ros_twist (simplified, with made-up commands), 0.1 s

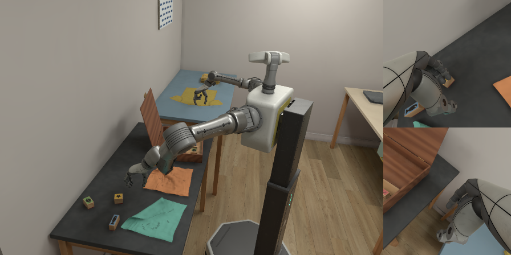R 696 -456 195, -14 5 -99, 83 55 -9, 34, tips 13 16 134, 16 85 135, 7 47 80, -11 43 71. L 506 496 113, 1 -3 -100, -92 -40 1, 49, tips 13 -18 134, 25 -83 135, 7 -83 136, -11 -84 132. Base. Camera -367 1445 1118, 45 -76 -46, -85 -53 4

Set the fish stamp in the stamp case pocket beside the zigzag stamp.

right_twist: {linear: {x: 0.000, y: 0.000, z: 0.000}, angular: {x: 0.00, y: 0.00, z: 0.00}}
right_gripper: {position: 0.034}
right_thumb: {thumb_x: 0.000, thumb_y: 0.000, thumb_z: 0.000}
right_index: {index_x: 0.000, index_y: 0.000, index_z: 0.000}
right_middle: {middle_x: 0.000, middle_y: 0.000, middle_z: 0.000}
right_ring: {ring_x: 0.000, ring_y: 0.000, ring_z: 0.000}
left_twist: {linear: {x: -0.028, y: 0.241, z: -0.002}, angular: {x: 0.07, y: 0.03, z: -0.01}}
left_gripper: {position: 0.049}
left_thumb: {thumb_x: 0.000, thumb_y: 0.000, thumb_z: 0.000}
left_index: {index_x: 0.000, index_y: 0.000, index_z: 0.000}
left_middle: {middle_x: 0.000, middle_y: 0.000, middle_z: 0.000}
left_ring: {ring_x: 0.000, ring_y: 0.000, ring_z: 0.000}
cmd_vel: {linear: {x: 0.000, y: 0.000}, angular: {z: 0.00}}
